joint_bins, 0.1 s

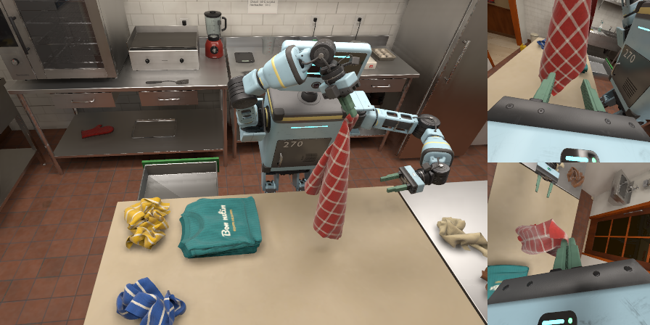R joints 155 17 -83 69 124 -85 123, 420 7 1506, 37 50 -79, 71 39 58, 2. L joints 93 78 -83 105 -16 64 -88, 410 260 1150, -1 -97 -22, -100 1 0, 50. Torso joints 489. Base. Camera 1179 -435 2004, -74 10 -67, 11 99 3

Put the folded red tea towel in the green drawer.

128 130 127 131 130 132 142 0 129 128 129 129 128 128 130 117 128 128 128 128
